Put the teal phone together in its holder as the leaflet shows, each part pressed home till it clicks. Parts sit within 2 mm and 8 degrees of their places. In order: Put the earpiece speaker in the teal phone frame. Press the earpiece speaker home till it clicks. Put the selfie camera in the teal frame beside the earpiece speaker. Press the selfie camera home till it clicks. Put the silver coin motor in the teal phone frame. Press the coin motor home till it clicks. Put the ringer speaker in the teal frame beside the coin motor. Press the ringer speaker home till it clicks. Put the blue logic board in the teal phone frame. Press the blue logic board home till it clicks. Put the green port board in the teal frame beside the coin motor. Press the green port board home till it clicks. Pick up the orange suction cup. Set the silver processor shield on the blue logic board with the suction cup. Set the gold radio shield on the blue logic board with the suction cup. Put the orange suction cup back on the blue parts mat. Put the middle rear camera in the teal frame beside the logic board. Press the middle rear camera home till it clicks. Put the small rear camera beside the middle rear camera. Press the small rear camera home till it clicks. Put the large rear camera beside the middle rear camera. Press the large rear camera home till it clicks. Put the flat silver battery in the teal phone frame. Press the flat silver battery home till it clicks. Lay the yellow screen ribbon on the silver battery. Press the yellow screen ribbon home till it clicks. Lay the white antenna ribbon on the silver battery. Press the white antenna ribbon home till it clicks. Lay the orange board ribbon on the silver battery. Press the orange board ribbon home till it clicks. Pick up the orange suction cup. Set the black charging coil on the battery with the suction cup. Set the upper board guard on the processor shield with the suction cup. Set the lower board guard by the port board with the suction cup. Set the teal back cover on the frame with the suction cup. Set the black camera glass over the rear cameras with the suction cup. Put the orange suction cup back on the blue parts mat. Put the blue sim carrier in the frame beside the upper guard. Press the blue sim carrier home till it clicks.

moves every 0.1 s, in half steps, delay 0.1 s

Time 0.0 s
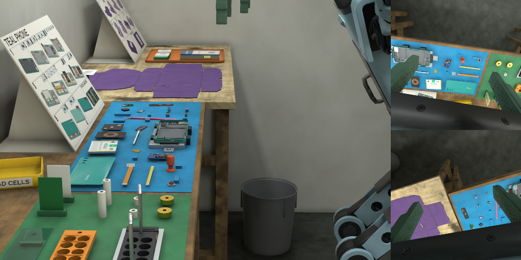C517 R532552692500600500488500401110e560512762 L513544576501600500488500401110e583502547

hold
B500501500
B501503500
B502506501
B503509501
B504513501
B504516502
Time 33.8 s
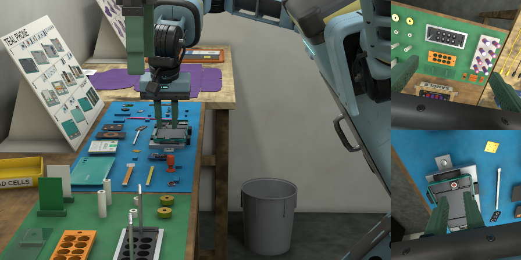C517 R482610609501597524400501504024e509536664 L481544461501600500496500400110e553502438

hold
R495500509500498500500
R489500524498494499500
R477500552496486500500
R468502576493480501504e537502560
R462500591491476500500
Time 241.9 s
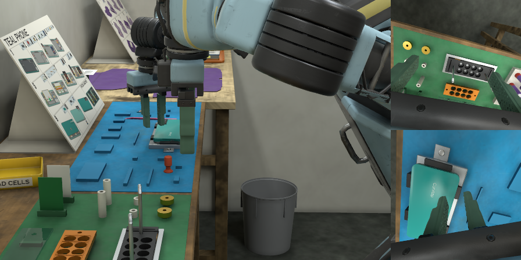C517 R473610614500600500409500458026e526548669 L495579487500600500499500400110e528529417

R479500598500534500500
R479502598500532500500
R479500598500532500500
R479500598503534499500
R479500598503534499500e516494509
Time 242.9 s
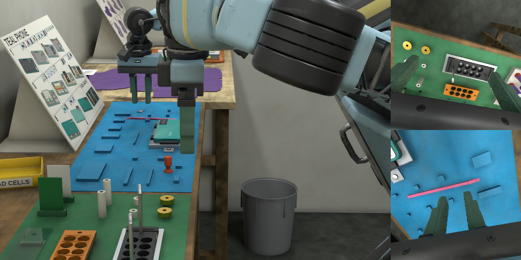C517 R461611667501600499402501519026e536549677 L495579487500600500499500400110e528529417

R487532555502520501500
R493534528502510501500
R499526511
R498514503
R500506500
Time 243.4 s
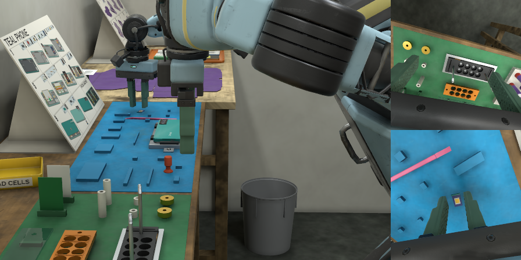C517 R458618681501600499406501534026e534553676 L495579487500600500499500400110e528529417

hold
hold
hold
R501508498
R501514498
R500516500
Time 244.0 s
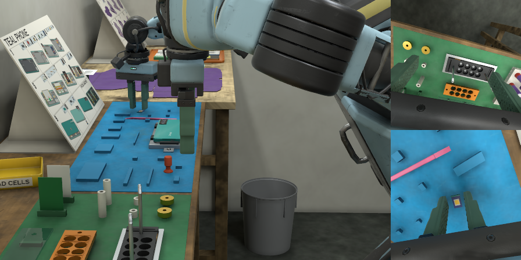C517 R458619680500600500406501534026e534553676 L495579487500600500499500400110e528529417

R498512499
R498508499
R500504500
hold
R500504500498500499487
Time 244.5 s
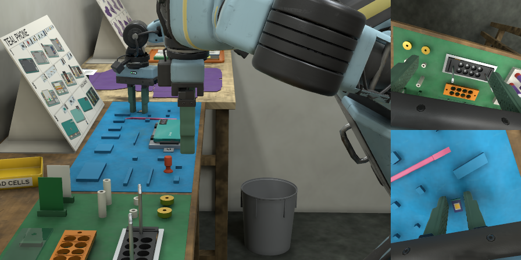C517 R458621680500600500406500534025e534554676 L495579487500600500499500400110e528529417

hold
hold
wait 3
R503496499
R505486496500494500500
R513468489502478501500
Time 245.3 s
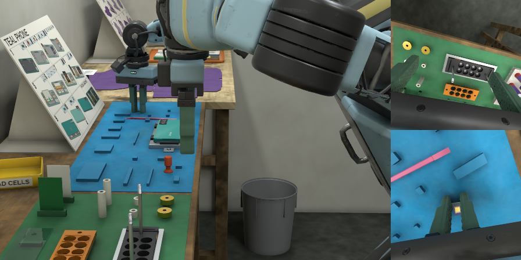C517 R458621680501600499406501534015e534554676 L495579487500600500499500400110e528529417

R524458479501462503500
R534466469498450503500
R542482462499444502500e542490524
R545492457499442502500e543490522
R548498456496442502500
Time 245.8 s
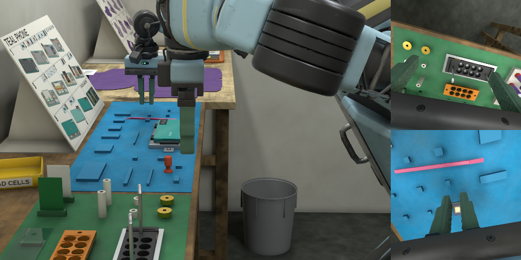C517 R466613674498600500400498498015e542551681 L495579487500600500499500400110e528529417

R547500458496442502500
R547502458497442501500
R548502456497442501500
R548500456497440501500
R548500456496440502500
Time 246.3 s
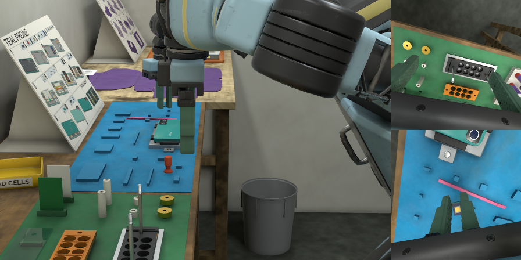C517 R479613662497600496416495445015e553551686 L495579487500600500499500400110e528529417

R547500458496442500500
R547500458496442500500
R546500455496442500500
R546502455496442500500
R545502457497442498500e511494504
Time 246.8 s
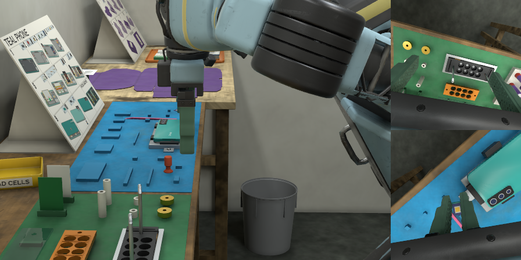C517 R492613650499600492459492409015e561552688 L495579487500600500499500400110e528529417

R541504464497444498500
R534508469496450500500
R523516481497466498500
R509520492498484499500
R502516497
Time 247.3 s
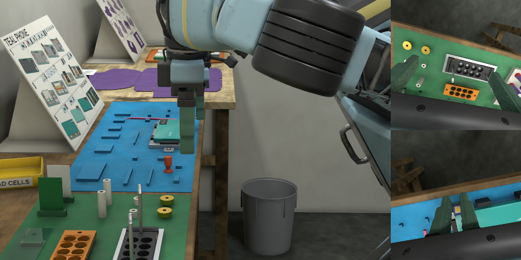C517 R502615641504599489504489401015e563552688 L495579487500600500499500400110e528529417

R498510499500498500500
hold
hold
hold
R499500497499502502500
R498502496
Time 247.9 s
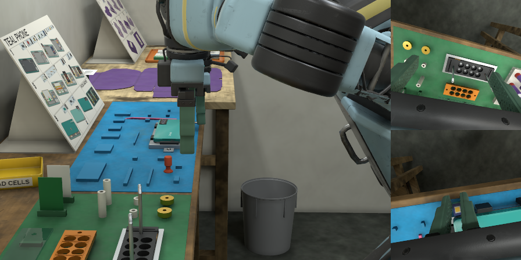C517 R502617640504599489507489401015e563553688 L495579487500600500499500400110e528529417

R499502497499500502500
R498500499499500502500
hold
hold
hold
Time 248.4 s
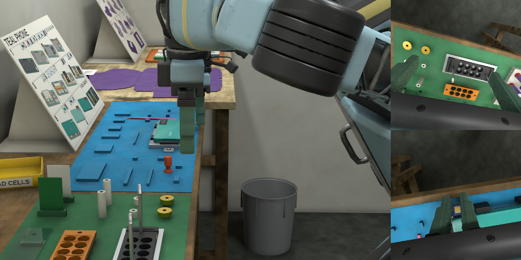C517 R502618640503599488507488401015e563553688 L495579487500600500499500400110e528529417

R498502499
R498502499501500503500
R498502499
R498500499
R496500500
R496500500
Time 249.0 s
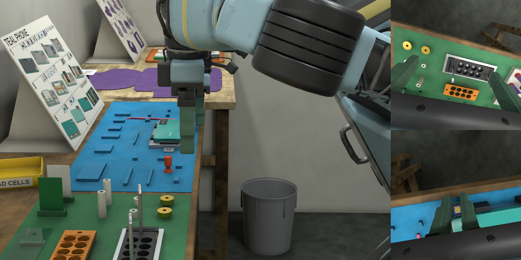C517 R501618639501599488507488401015e563553688 L495579487500600500499500400110e528529417

R496500500
R497502501
R497502501
R496500500
R493500501
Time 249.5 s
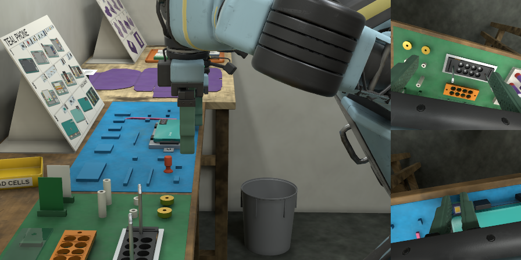C517 R500618639501599488507488401015e562553688 L495579487500600500499500400110e528529417

R493500501
R496500500
hold
hold
R496500500
R493500501
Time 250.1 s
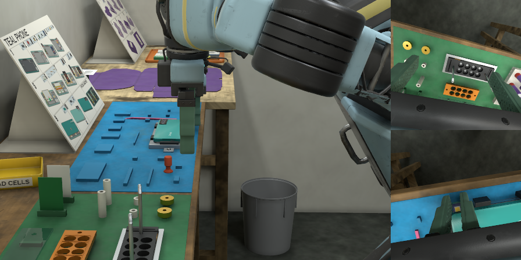C517 R499618639502599489507488401015e561553688 L495579487500600500499500400110e528529417

R493500501
R496500500500500500506
hold
hold
hold
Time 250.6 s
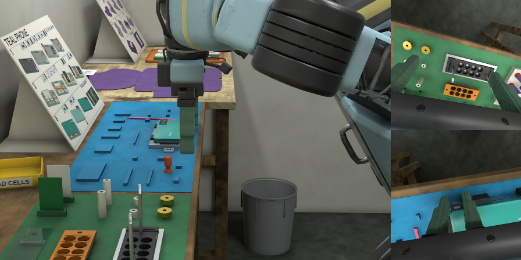C517 R497618639502599489507488401021e560553688 L495579487500600500499500400110e528529417

R500500500503502499500
R507500499509508500500
R513498501513512501500
R513496501513512501500
R509498500511508501500
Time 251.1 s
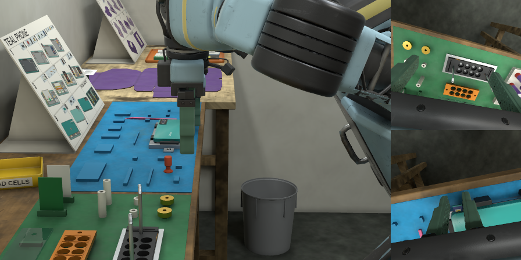C517 R499618640501600495500495400021e560553687 L495579487500600500499500400110e528529417

R504500500
hold
R500500500500502500500
R500500500500502500479
hold
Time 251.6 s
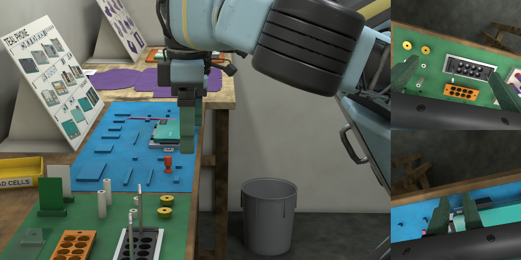C517 R500618639500600499497499400021e559553687 L495579487500600500499500400110e528529417

hold
hold
hold
hold
hold
hold
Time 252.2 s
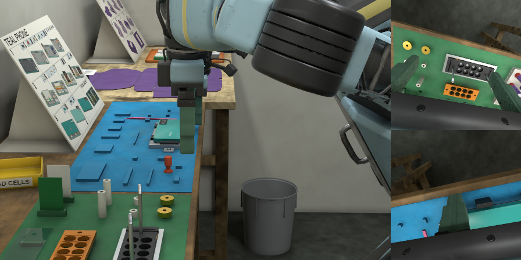C517 R500618639500600499497499400000e559553687 L495579487500600500499500400110e528529417

R497500501
R491500500
R485500498
R484500500
R487500499
R490500501
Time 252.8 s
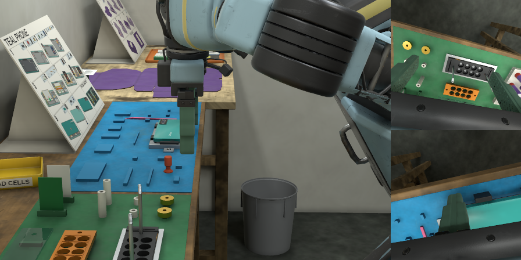C517 R498618639500600499497499400000e557553687 L495579487500600500499500400110e528529417

R493500501
R490500501
hold
R490500501
R495500501
R504500500
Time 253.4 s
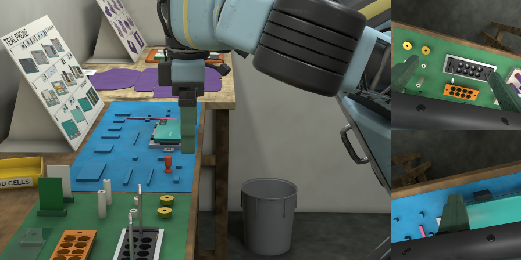C517 R497618639501600499497499400000e556553686 L496579487500600500499500400110e528529417

R512494500
R516484500
R513476501500500500540
R509478500
R504484500
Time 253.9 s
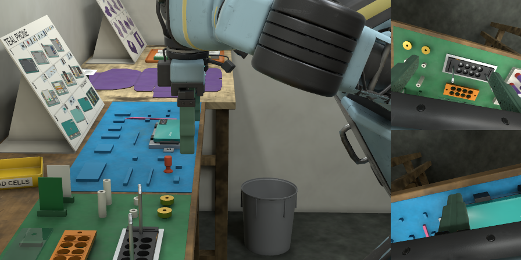C517 R499615639500600499497499400000e559552687 L495579487500600500499500400110e528529417

hold
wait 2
R500500500
hold
hold
R500492500
